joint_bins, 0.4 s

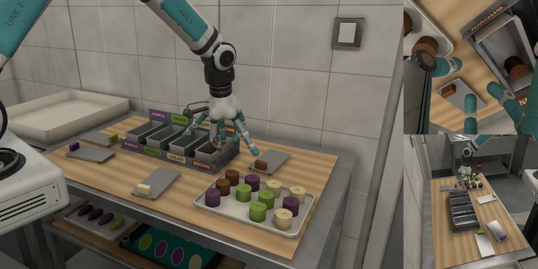R joints 10 31 102 7 39 -27, 627 -76 109, 16 4 -99, 96 21 16, 46, tips 0 -31 146, 113 -37 129, 18 25 146, -18 25 147, -112 -36 130. Torso joints 713. Base. Camera -31 -641 492, 65 65 -39, 70 -71 -2

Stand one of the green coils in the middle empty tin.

158 126 131 115 147 108 75 128 128 128 128 128 128 128 128 128 128 128 128 128 128 128 128 128 128 128
